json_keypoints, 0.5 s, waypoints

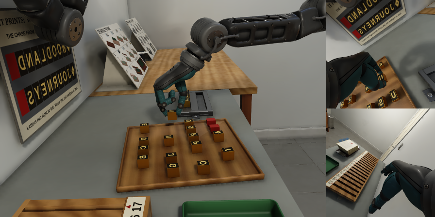R 532 -331 1217, 0 0 -100, 100 0 0, 96, tips 15 -12 123, 21 106 124, 4 106 125, -13 107 122. L 200 -81 943, -1 0 -100, -8 100 0, 9, tips 15 -28 124, 16 -61 125, 6 -44 67, -10 -41 58. Camera 894 -45 1213, -93 -8 -35, -5 100 -8
{"right": {"points": [531.5, -330.7, 1337.2, 473.5, -330.6, 1217.2, 589.5, -330.6, 1217.2], "thumb": [14.9, -12.0, 123.1], "index": [21.1, 105.6, 124.2], "middle": [3.9, 106.3, 125.3], "ring": [-12.6, 106.7, 121.6]}, "left": {"points": [200.4, -81.4, 1063.0, 198.4, -66.5, 943.1, 200.8, -95.7, 943.0], "thumb": [14.6, -28.3, 124.1], "index": [15.8, -61.2, 125.3], "middle": [6.0, -44.0, 67.1], "ring": [-10.0, -41.2, 58.2]}}

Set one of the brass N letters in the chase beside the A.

{"right": {"points": [531.2, -330.6, 1336.8, 473.2, -330.6, 1216.8, 589.2, -330.6, 1216.8]}, "left": {"points": [87.7, -50.5, 1063.0, 87.0, -40.3, 943.0, 87.5, -60.3, 942.9], "thumb": [17.6, -52.3, 116.1], "index": [19.4, -39.3, 116.4], "middle": [6.0, -45.0, 62.5], "ring": [-10.0, -42.5, 55.9]}}
